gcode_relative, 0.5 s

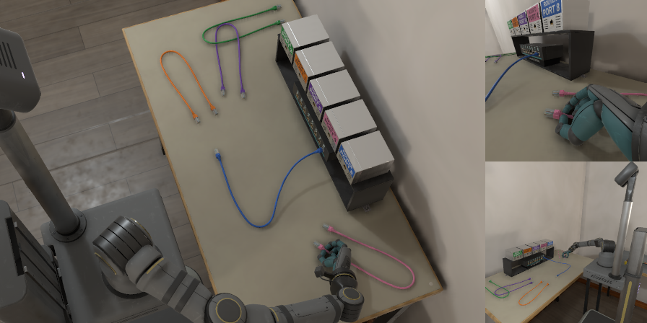R 535 -82 799, -31 64 -70, 90 43 0, 0, tips 14 30 90, 16 46 91, 5 37 59. Base. Camera 123 -491 2351, 17 42 -89, 94 -35 2

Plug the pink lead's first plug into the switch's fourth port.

G91 G1 X-0.2 Y0.1 Z16.0 A0.0 B0.0 C0.0 S0.1
M100 (thumb) -0.1 1.9 -0.7
M100 (index) 0.7 -2.7 -1.8
M100 (middle) 0.0 0.1 -3.1
